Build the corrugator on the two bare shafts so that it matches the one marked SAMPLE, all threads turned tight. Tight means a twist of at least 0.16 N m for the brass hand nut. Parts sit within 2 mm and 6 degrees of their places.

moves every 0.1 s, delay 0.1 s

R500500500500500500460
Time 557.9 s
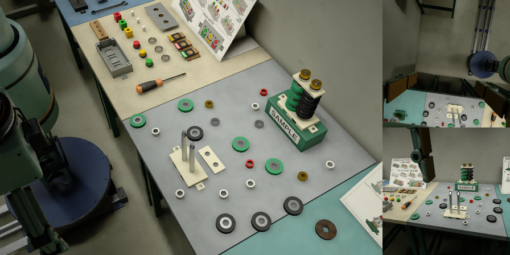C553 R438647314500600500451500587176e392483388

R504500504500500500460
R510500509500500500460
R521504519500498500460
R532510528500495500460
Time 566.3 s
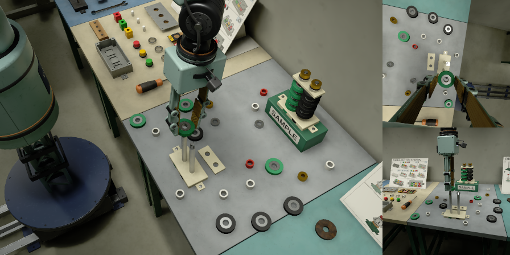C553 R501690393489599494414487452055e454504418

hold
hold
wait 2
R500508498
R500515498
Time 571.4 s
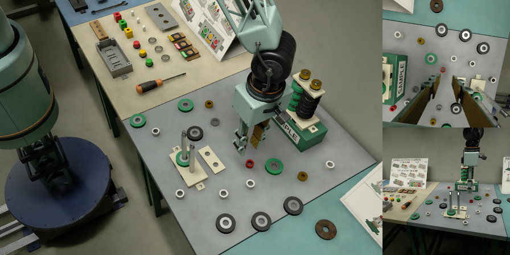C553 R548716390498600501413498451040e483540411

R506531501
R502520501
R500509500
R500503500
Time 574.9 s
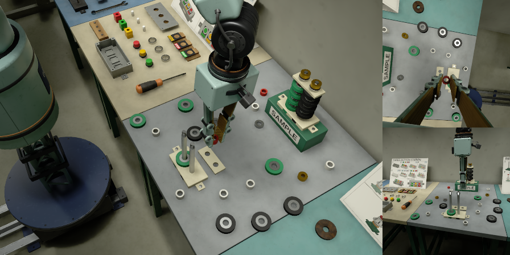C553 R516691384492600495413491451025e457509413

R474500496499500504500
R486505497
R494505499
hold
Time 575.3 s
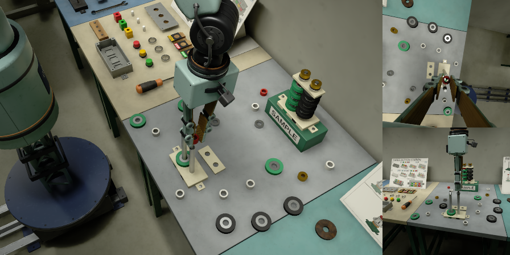C553 R507690382489599494414487451025e455508412

hold
hold
hold
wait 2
R501508499
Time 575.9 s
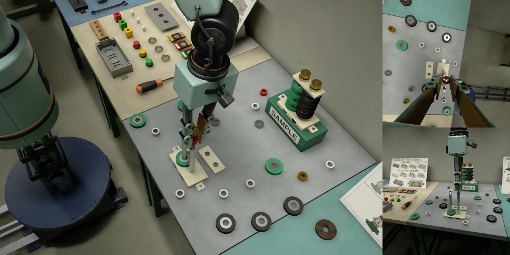C553 R506690382488599493414487451025e456508412

R501515498
R501517498
R500511500
R500506500
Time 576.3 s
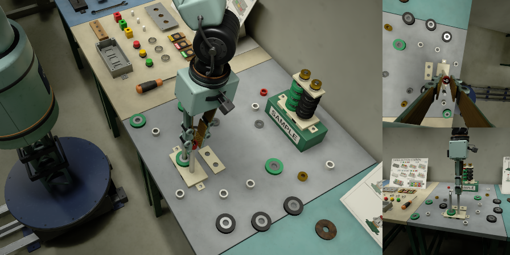C553 R506696382488599494414486451025e459512410

R500504500
R498502499
R497502499
R497503499502500497500
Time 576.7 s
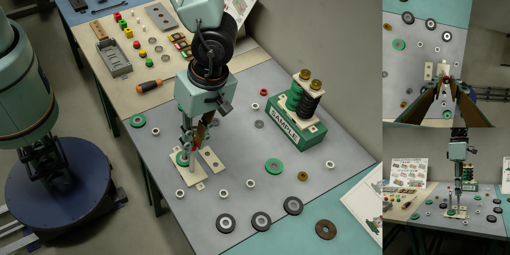C553 R506697382489599493414487451025e459512410

R498504499504500494500
R498508499505500492500
R499515499505500492500
R499527499
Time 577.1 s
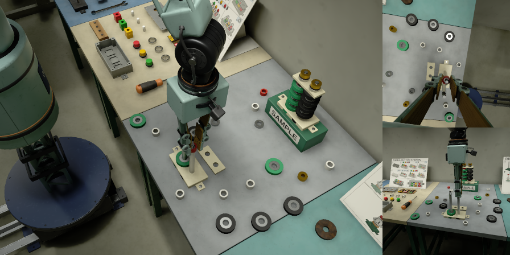C553 R506701381498600499413498451025e457512405

R500537499
R500545500
R500549500
R501545500
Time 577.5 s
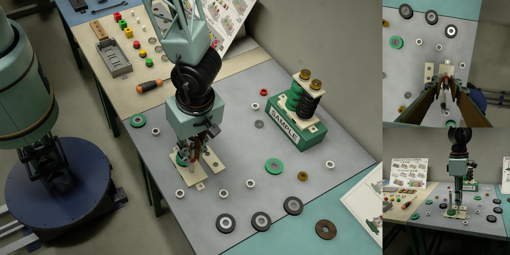C553 R506717381498600502413499451024e466524399

R499539499
R499527500497500497500
R500514500499500499516
R500505500
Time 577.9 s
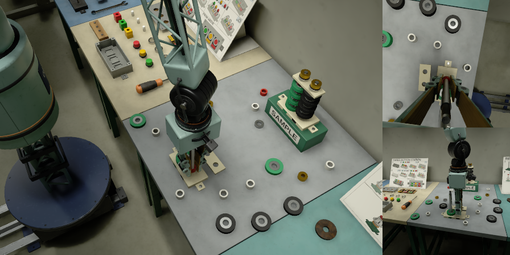C553 R505729381500600500413500451023e472533397

hold
hold
R500500500
hold
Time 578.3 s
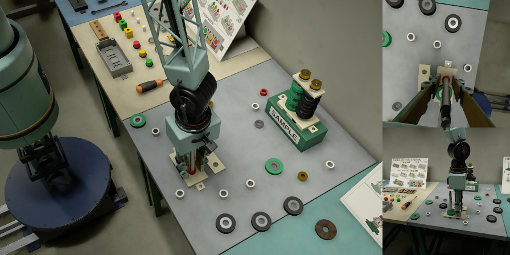C553 R505730381500600500413500451039e472533397

hold
hold
R500490500
R500478500
R500460500
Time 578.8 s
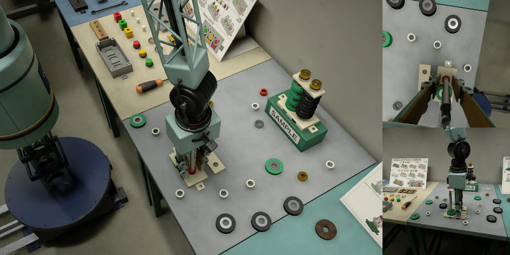C553 R505726381500600500413500451039e470530398

R500449500
R500442500500500500500
R500441500
R499442499
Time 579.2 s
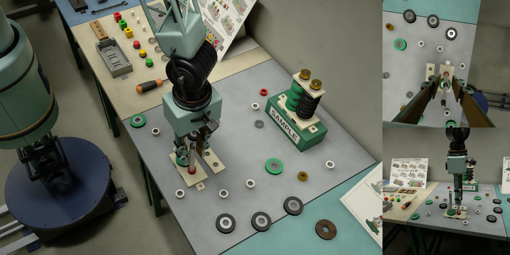C553 R506703381501600499413501451039e457513404

R498445497501501501500
R494457489501506501500
R490476480501511502500
R486503472501515502500
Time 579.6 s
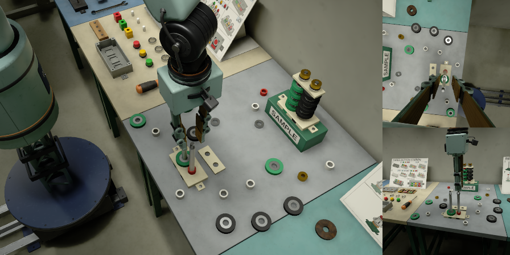C553 R503686377501600500409501458039e445502406

R485525469500517501500
R487544472500519501500
R489553479500520500500
R492558486499520500500
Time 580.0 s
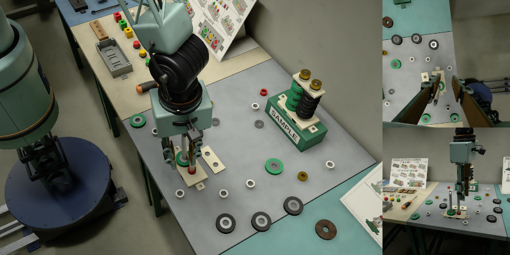C553 R498700366500600501402500483039e451512394

R494558491498520500500
R497553495498518500500
R498546497499515500500
R499532498499509499500
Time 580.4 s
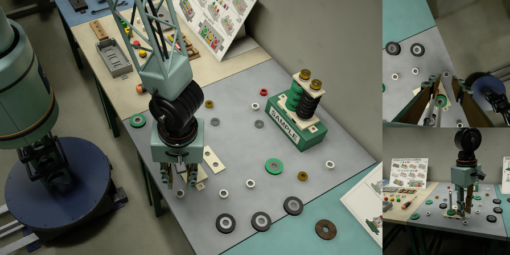C553 R496722364499600501400499508039e461527385

R500521499499504499500
R500509500
hold
hold
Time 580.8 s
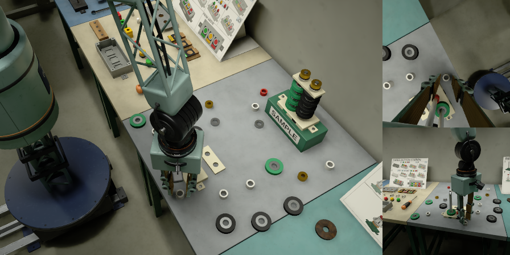C553 R496728363500600500401500512039e464532383

hold
R500507499
R501513498
R501517498
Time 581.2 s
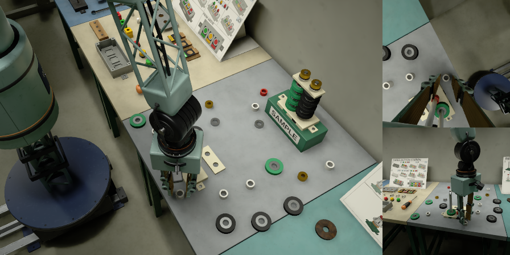C553 R496730363500600500401500512039e465533382

R500514500
R499508501
hold
hold
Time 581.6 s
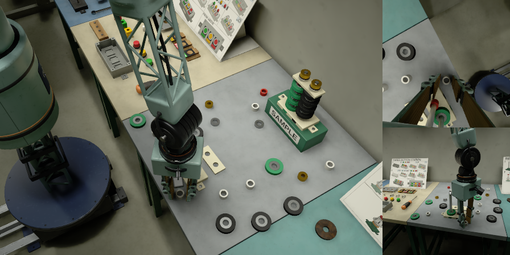C553 R496734363500600500401500512039e467537381

R500500500500500500477
hold
hold
hold
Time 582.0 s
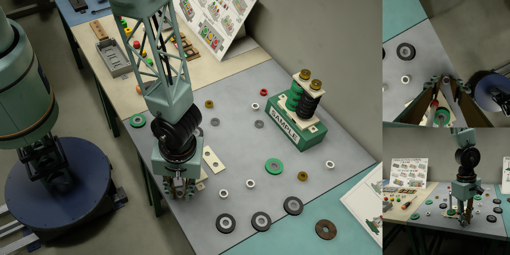C553 R496734363500600500401500512025e467537381

hold
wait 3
R500491500
R500480500
R500464501499497500500
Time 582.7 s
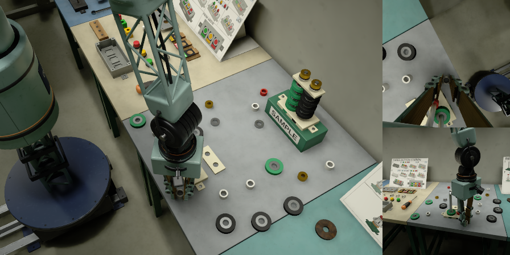C553 R496730363500600500401500512024e465533382

R500454501499494501500
R501447504499489503500
R501445507499485505500
R501447512499483505500
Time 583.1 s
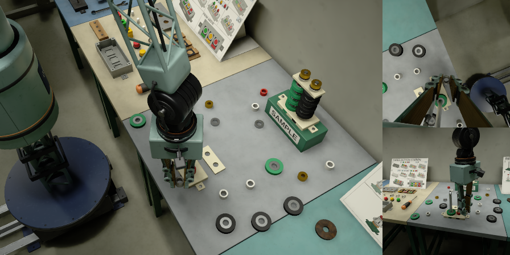C553 R497710364499600498400499497024e456518391

R502448516500483505500
R503451524500483505500
R505456531500482506500
R506467539500483506500
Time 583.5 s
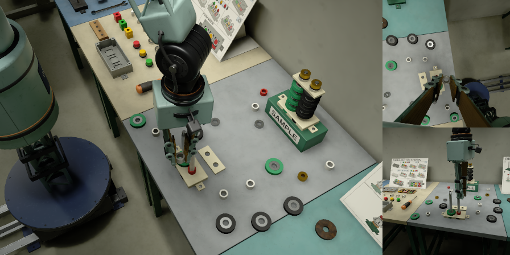C553 R498689374494600495404493473024e448504405

R507481544500484505500
R506500541501485505500
R504513534501488504500
R503518521502493502500
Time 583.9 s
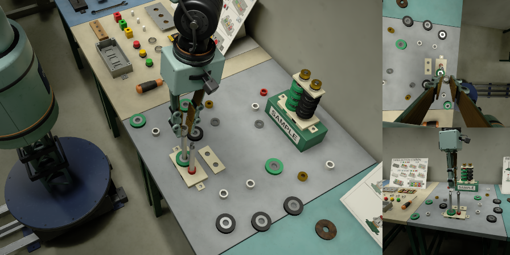C553 R500687390489599492412487454024e451503417

R502514511
R500507504
hold
hold
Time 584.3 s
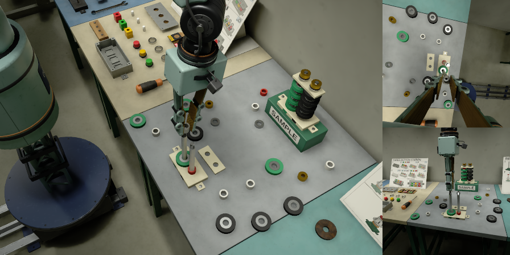C553 R501691393489599494413487452024e454505418

hold
R501508500
R501515500
R501517500
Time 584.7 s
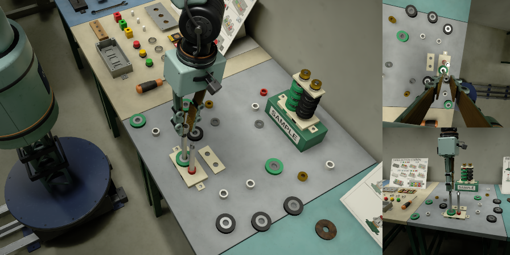C553 R501693392489599494413487452024e456507417

R500512500
R500507500
R500504499
R499502499
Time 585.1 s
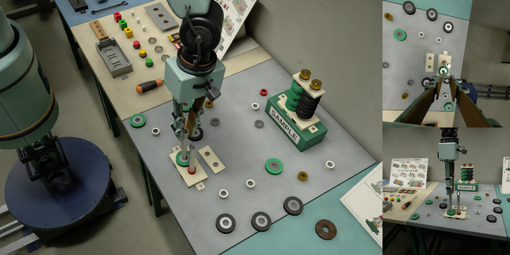C553 R500697392489599494413487452024e458509416

R498501498
R497502499501500497500
R498503499503500494500
R498508499504500492500
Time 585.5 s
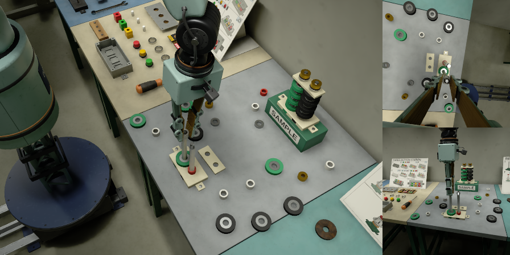C553 R500698392493600495413492451024e456508414

R499514499505500493500
R500525499
R500534499502500498500
R500542499500500499500
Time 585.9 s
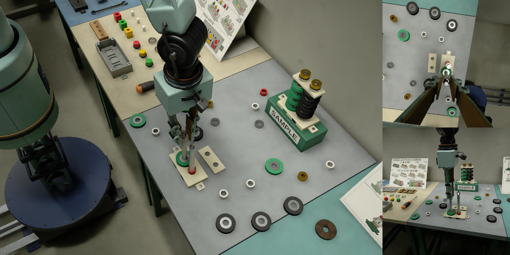C553 R500707392499600500413500451024e460513408

R500543500
R500539501
R499533501
R500523500
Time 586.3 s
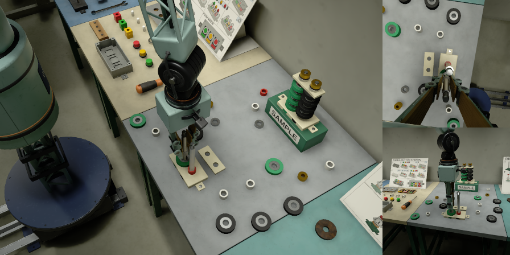C553 R500723392501600500413501451024e469525404

R500513500500500501515
R500506500
hold
hold
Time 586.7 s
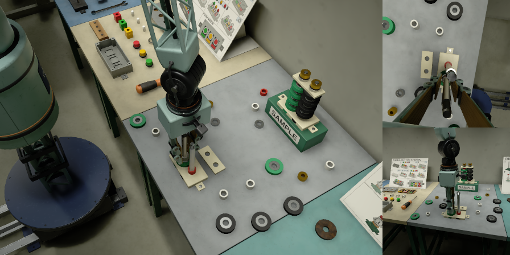C553 R500727392500600500413500451039e472528403

hold
hold
R500491500
R500481500500500500531
R500465500
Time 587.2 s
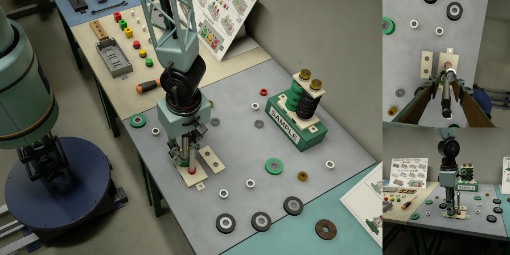C553 R500725392500600500413500451039e470525404

R499455500500500500500
R500447500
R499446501
R500447500
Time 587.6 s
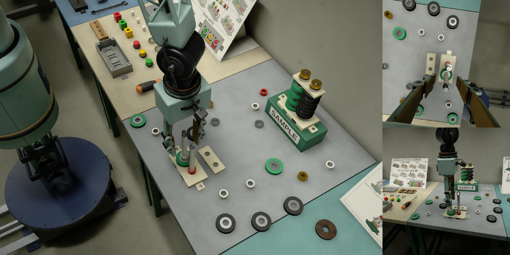C553 R500706392501600499413501451070e457510410

R500450501
R502459506
R504472513
R507492525
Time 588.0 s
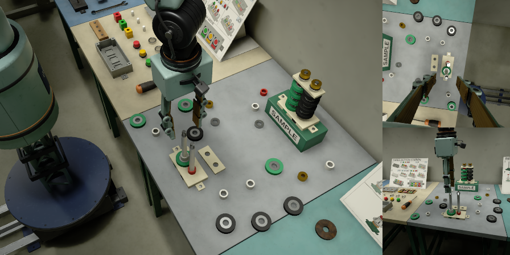C553 R500687393501600500413501451070e445499416

R510510534
R512528538
R511537536
R509544531
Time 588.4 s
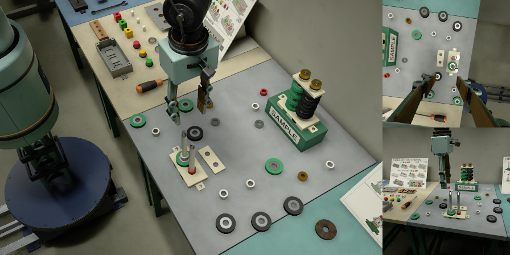C553 R504692407499600499413499451070e455504424

R507547527
R505550522
R504550517
R503546511
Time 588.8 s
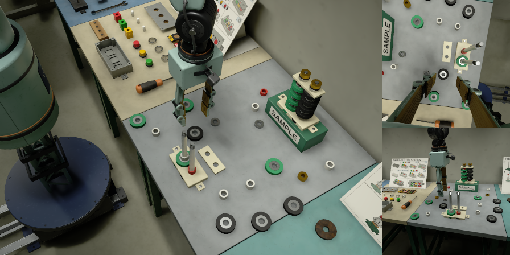C553 R507712417499600499413499451070e471518427

R502539506
R501528503
R500517501
R499508500
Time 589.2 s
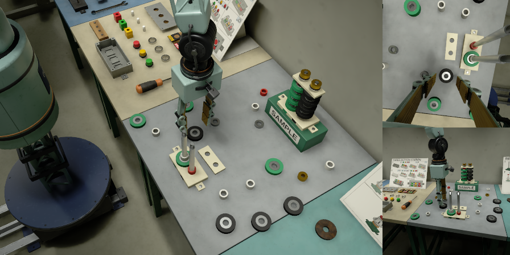C553 R508726419499600500413499451070e479528426

R500502500
hold
hold
R501507499
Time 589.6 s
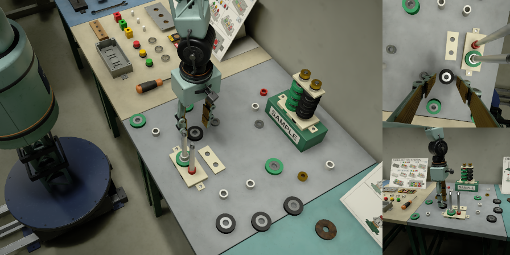C553 R508728419500600500413500451070e479529426

R501513498
R501516498
R500513499
R500508500
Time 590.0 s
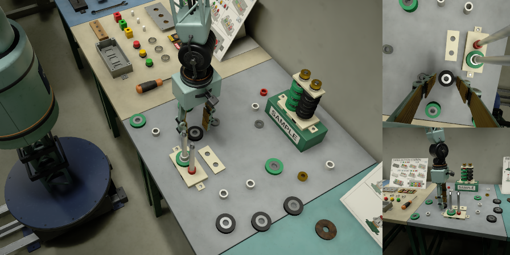C553 R508732419500600500413500451070e482533424

hold
R500500500
R500499500500500500476
R500500500
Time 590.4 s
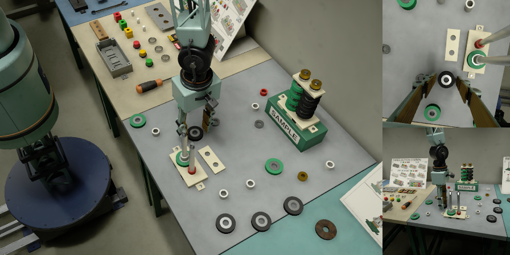C553 R508734419500600500413500451070e483534424

R500500500
hold
hold
hold
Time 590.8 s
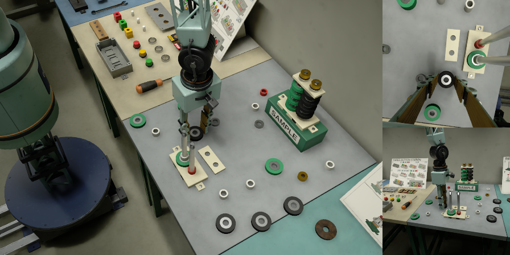C553 R508734419500600500413500451054e483534424

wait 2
R500492500
R500481500
R500464499
R500452498499500501500
R499445495499500503500
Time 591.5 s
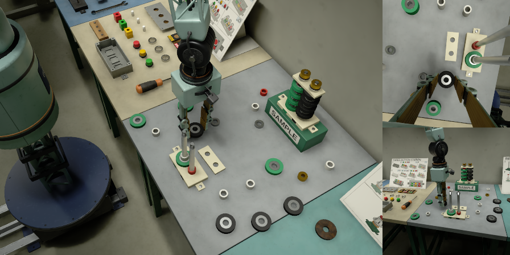C553 R508724418501600500413500451054e475523426

R499445490499500504500
R500447483499500505500
R500450477498500505500
R499455469498500505500
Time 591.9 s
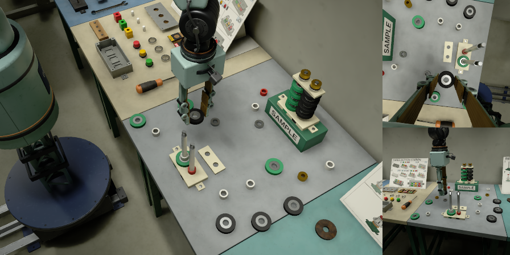C553 R508701414497600498413496451054e461508427

R498461461497500504500
R498472453498500504500
R499483449497500504500
R498498452497500504500
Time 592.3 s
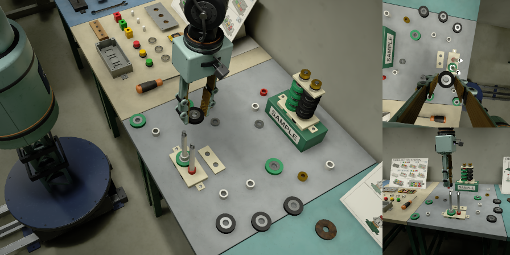C553 R507687397492600496413492451054e453503419

R498507460497501503500
R499512473
R499511485
R500507494
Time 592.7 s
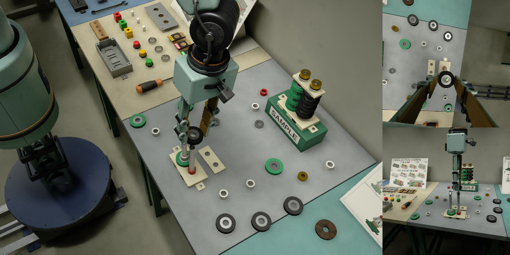C553 R506689383489599495413488452054e455507412

hold
hold
hold
R500508500
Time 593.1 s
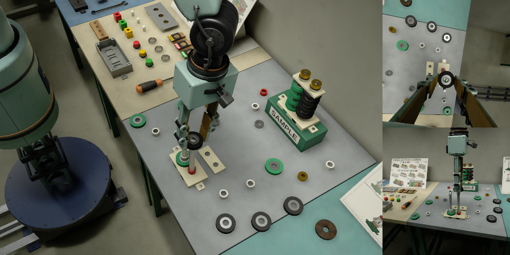C553 R506690382489599494413487452054e455508412

R500515499
R501516499
R500511500
R500506500
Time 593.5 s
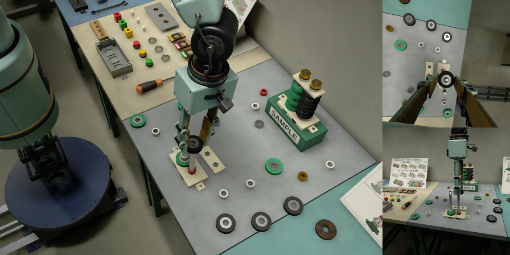C553 R506695382488599494413487452054e459511410

R500505500
R498502499
R497502499
R497502499502499498500
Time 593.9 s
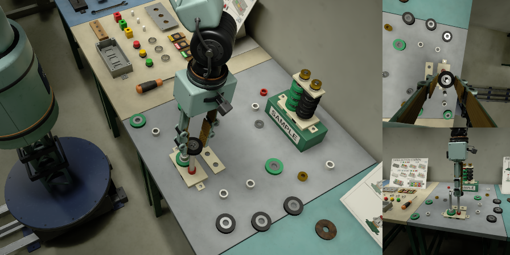C553 R506697382489599494413488452054e459512410

R497504499503499495500
R498508499504500492500
R499514499505501492500
R499524499
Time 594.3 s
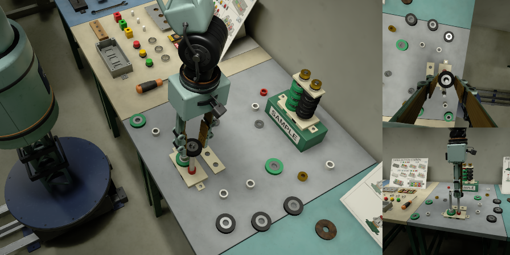C553 R505699382498600497413497451054e457511406

R500532499502500498500
R500540500
R500542500
R500539500
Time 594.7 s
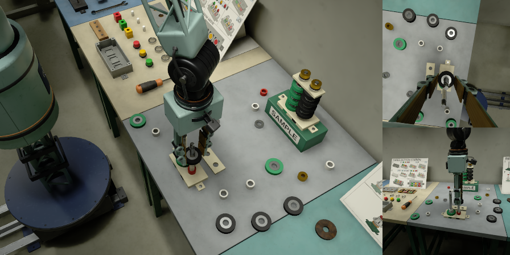C553 R505713381500600500413500451053e465522400

R499531500
R499521500
R500513501500500500515
R500505501500500500500
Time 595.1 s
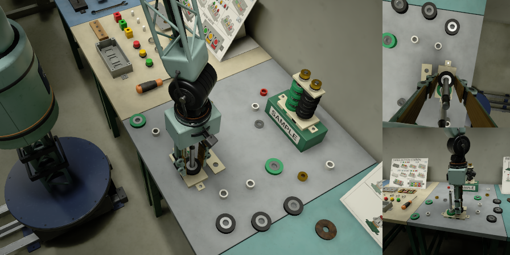C553 R505725381500600500413500451053e470529398

hold
hold
hold
hold
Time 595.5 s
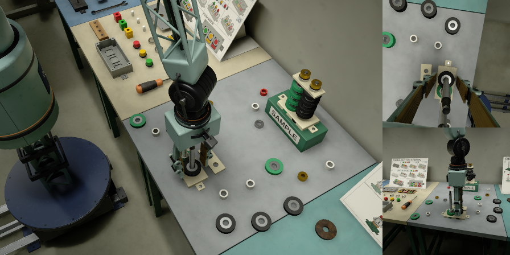C553 R505726382500600500413500451069e470530398

R500491500
R500479500500500500471
R500461500
R500449500
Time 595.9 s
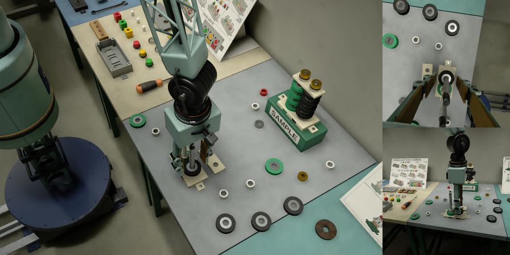C553 R505718382501600500413500451068e466523400

R500442500
R500442500
R500449499
R502457498
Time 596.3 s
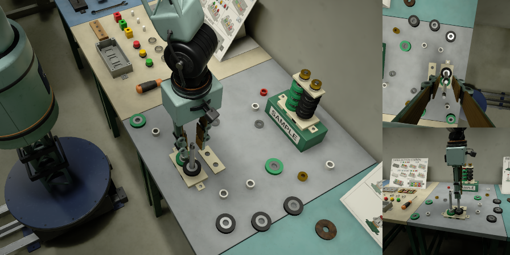C553 R505695382501600500413501451040e452507406

R510475492
R520493485
R530514477
R536528473
